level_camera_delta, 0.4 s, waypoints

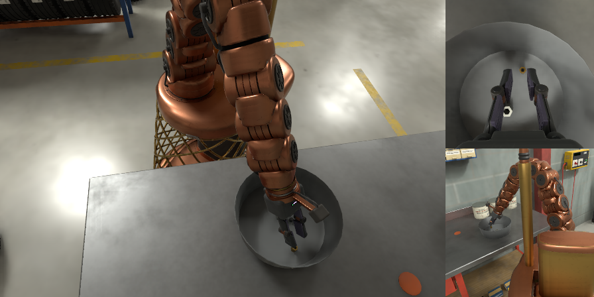R 192 628 206, 35 83 -43, -77 0 -64, 23. Camera 687, 4 82 57, 100 -4 0

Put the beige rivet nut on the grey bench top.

R505513486492472491500
